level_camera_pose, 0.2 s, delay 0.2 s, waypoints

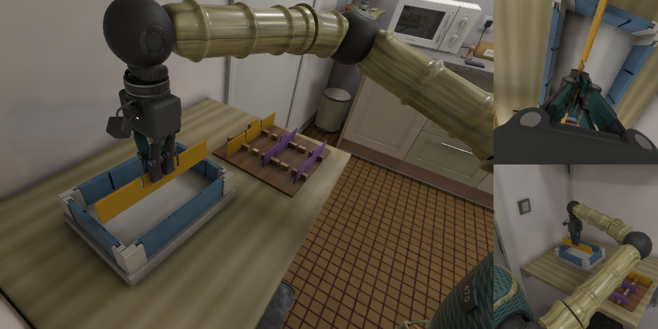R -131 332 378, 0 100 -1, -81 0 59, 3. Camera 471, 6 63 77, 100 -10 0
R467583344500600499419500559003

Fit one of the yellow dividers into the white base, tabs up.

R467585345500600500419500559000
